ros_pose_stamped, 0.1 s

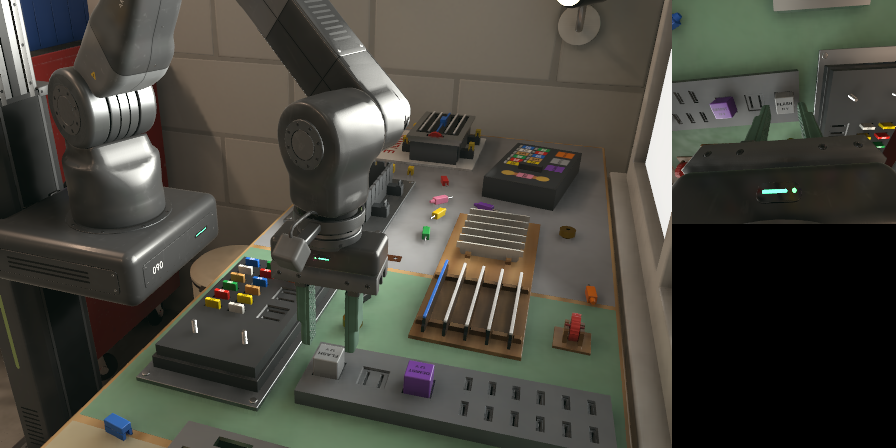R 509 -242 65, 0 1 -100, -100 -3 0, 37. Base. Camera 697 -773 466, -29 85 -43, 95 33 0
pose: {position: {x: 0.5088, y: -0.2418, z: 0.0646}, orientation: {x: -0.718, y: 0.696, z: 0.003, w: 0.003}}
gripper: {position: 0.0375}
base: {forward: 0.0000, left: 0.0000, turn_left: 0.000}

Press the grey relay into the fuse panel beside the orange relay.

pose: {position: {x: 0.5080, y: -0.2408, z: 0.0614}, orientation: {x: -0.719, y: 0.695, z: 0.000, w: 0.002}}
gripper: {position: 0.0381}
base: {forward: -0.0001, left: -0.0001, turn_left: 0.000}
